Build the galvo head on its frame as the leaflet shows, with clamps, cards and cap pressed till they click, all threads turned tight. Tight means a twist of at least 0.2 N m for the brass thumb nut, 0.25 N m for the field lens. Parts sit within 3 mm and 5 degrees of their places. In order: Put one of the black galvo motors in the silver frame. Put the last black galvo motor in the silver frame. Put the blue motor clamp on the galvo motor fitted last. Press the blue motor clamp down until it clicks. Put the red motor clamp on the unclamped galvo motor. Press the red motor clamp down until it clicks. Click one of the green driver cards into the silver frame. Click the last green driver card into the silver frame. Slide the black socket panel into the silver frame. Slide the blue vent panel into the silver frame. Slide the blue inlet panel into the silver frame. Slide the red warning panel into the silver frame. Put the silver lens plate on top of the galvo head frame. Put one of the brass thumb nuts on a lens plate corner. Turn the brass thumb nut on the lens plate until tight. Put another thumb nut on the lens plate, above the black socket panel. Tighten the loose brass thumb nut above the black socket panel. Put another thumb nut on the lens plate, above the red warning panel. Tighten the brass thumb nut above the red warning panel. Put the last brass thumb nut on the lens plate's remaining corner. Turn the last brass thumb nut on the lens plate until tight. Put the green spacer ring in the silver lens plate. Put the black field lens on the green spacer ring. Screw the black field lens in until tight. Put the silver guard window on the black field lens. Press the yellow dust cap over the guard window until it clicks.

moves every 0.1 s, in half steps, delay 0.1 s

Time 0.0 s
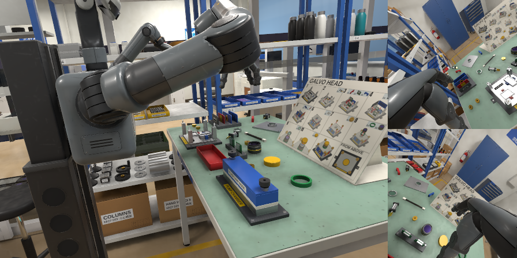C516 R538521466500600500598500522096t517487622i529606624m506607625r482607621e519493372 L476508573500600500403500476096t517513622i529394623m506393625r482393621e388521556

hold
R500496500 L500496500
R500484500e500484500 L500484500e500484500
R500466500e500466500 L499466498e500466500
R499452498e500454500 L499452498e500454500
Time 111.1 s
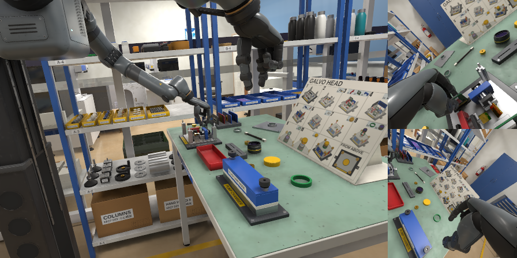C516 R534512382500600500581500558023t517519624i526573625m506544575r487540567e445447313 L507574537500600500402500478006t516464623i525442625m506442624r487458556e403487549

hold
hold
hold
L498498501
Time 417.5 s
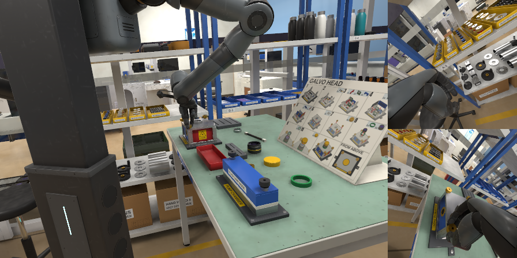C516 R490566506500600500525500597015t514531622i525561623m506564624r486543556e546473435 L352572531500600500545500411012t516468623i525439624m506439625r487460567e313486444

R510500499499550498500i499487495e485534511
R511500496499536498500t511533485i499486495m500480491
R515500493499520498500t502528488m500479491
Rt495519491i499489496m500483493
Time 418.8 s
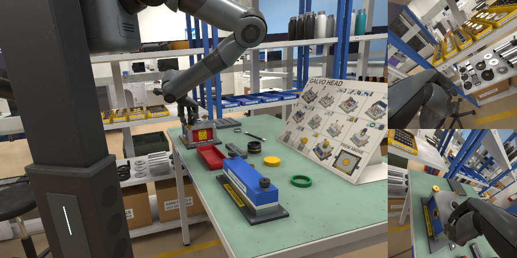C516 R490565507500600501557500582018t526535621i526569624m506569624r487541563e543480437 L352572531500600500545500411012t516468623i525439624m506439625r487460567e313486444

R502468499t494494500r500500502
R499460504t499504500
R497472505t502507500 L496502501
hold
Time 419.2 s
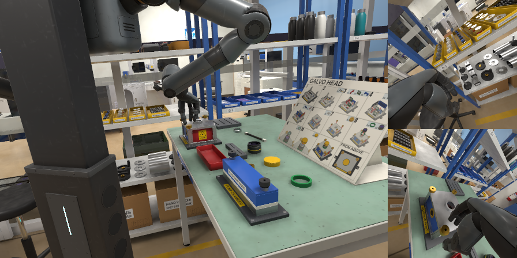C516 R491559505500600500557500582039t515516624i526572625m506573624r487540567e544477435 L353572531500600500545500411012t516468623i525439624m506439625r487460567e313486444

R499498498
hold
Rt500501500
L503500501
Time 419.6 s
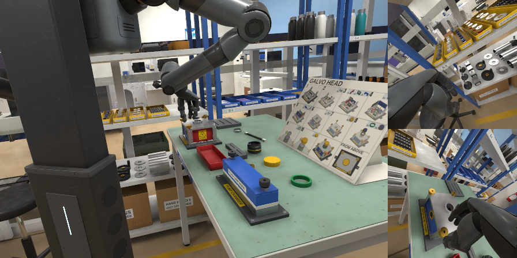C516 R491558506501600500557500582035t517521624i526572625m506573624r487540567e545477436 L352572531500600500545500411012t516468623i525439624m506439625r487460567e313486443

R506502500500498500500t500498500i500503500m500503500
R519502500500494500500
R543504503500486500500m500502500e517458486
R569506508500476500500e525434478
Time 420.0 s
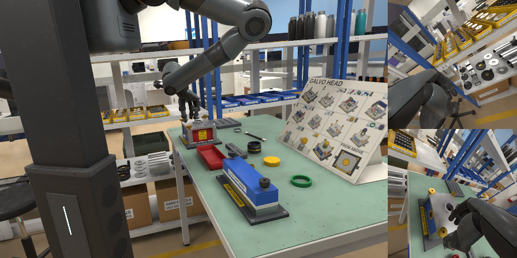C516 R492558506501600500555500583038t517520624i526574625m506575624r487540567e545475435 L352572531500600500545500411012t516468623i525439624m506439625r487460567e313486443

R591510511500466500500t500499500e523422468
R602512510501462502500e516426464
R607512509501460502500e511432467
R604510505501462502500
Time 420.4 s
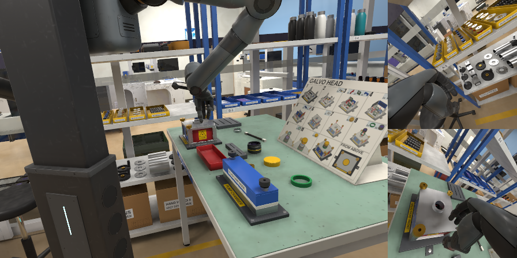C516 R510560508501600500535500593040t517519624i526575625m506575624r487540567e550461429 L352572531500600500545500411012t516468623i525439624m506439625r487460567e313486443

R598510499500464500500
R586512488502466499500
R572514476503468501500
R555514462499470503500
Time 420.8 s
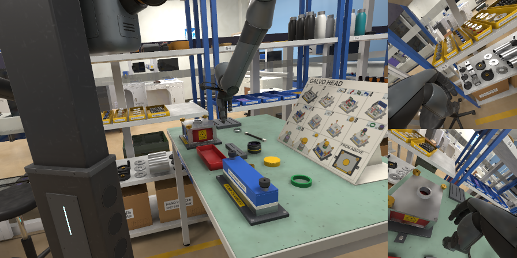C516 R529562508501600500512500599040t517519624i526575625m506575624r487540567e550453423 L352572531500600500545500411012t516468623i525439624m506439625r487460567e313486443

R544514453498474501500
R533514444500478500500
R527514431500480500500
R516514416500480500500
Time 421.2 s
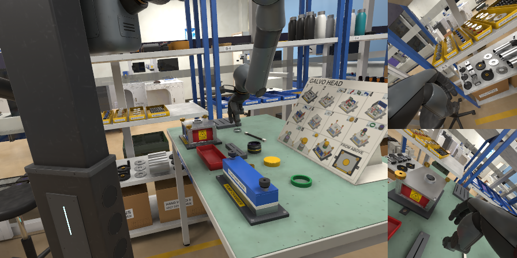C516 R541565498500600500489500599040t517518624i526575625m506575624r487540567e547458411 L352572531500600500545500411012t516468623i525439624m506439625r487460567e313486443

R506516406500480500500
R501518395500482500500
R496516392501484502500
R494516391500484500500
